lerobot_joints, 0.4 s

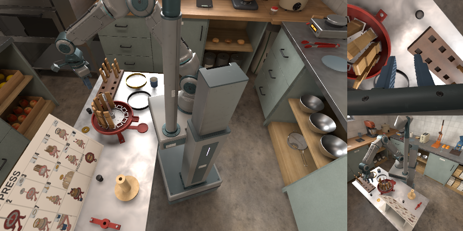R joints -53 30 24 94 -14 59 -36, 235 500 230, 0 0 -100, 89 46 0, 28. Torso joints 500. Base. Camera -516 276 840, 58 -18 -80, -28 -96 1
{"j1.pos": -53.0, "j2.pos": 30.0, "j3.pos": 24.2, "j4.pos": 93.9, "j5.pos": -13.6, "j6.pos": 59.1, "j7.pos": -36.2, "grip.pos": 25, "t1.pos": 499.6, "forward.pos": 0.0, "left.pos": 0.0, "turn_left.pos": 0.0}

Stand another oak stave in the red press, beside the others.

{"j1.pos": -42.4, "j2.pos": 36.0, "j3.pos": 26.2, "j4.pos": 88.8, "j5.pos": -17.6, "j6.pos": 59.2, "j7.pos": -61.0, "grip.pos": 25, "t1.pos": 499.6, "forward.pos": 0.0, "left.pos": 0.0, "turn_left.pos": 0.0}
